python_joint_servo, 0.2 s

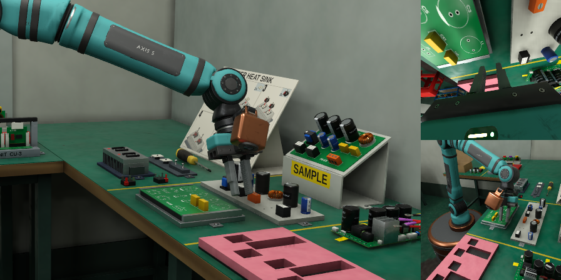R joints 40 6 104 -27 63 81, 522 -499 69, -15 -40 -90, 94 -33 0, 24. Camera -610 -1416 442, 73 66 -18, 67 -74 4
arm.servo_j([0.691, 0.110, 1.824, -0.473, 1.095, 1.417])
arm.gripper.move(0.024)

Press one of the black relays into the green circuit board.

arm.servo_j([0.692, 0.225, 1.692, -0.469, 1.110, 1.407])
arm.gripper.move(0.031)
